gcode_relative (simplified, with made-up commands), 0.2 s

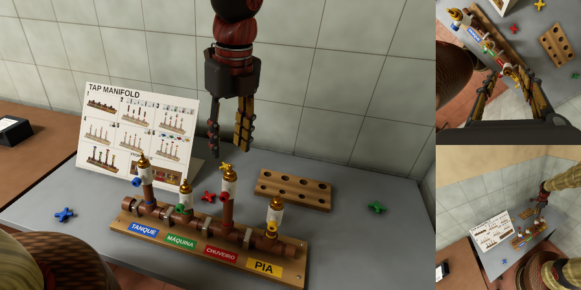R 305 -369 310, 1 0 -100, 50 -87 0, 53. Base. Camera -177 -322 638, 82 -4 -57, -4 -100 2

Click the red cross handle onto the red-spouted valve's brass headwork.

G91 G1 X25.6 Y5.9 Z-26.8 A0.4 B-0.7 C5.2 S56.1
